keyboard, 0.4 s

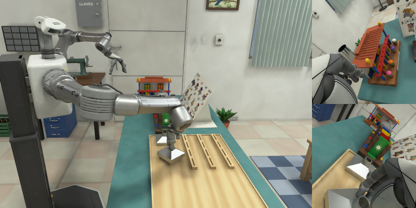R 81 565 923, -1 100 7, -5 -7 100, 20, tips 16 32 134, 26 67 135, 7 69 135, -11 45 61. L -278 383 1649, 0 100 0, -76 0 -65, 104, tips 9 10 133, 25 -112 135, 6 -113 135, -11 -113 131. Base. Camera 649, 0 36 93, 100 -1 0

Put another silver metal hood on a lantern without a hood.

R> a4 r68 w57 e3 x15 L> a1
